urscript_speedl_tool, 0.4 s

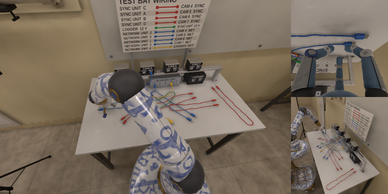R -259 664 502, -8 87 49, -91 -26 31, 32, tips 0 -24 147, 21 12 147, -21 12 147. Base. Head -8 50. Camera 1524, 0 77 64, 100 0 0

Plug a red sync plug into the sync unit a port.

speedl(in_tool([-0.005, -0.018, -0.090, 0.26, 0.04, 0.53]), a=5)
rq_move(197)
set_thumb([0.000, 0.000, 0.000])
set_index([0.000, 0.000, 0.000])
set_middle([0.000, 0.000, 0.000])
set_base([0.000, 0.000, 0.000])
set_head([0.00, 0.00])
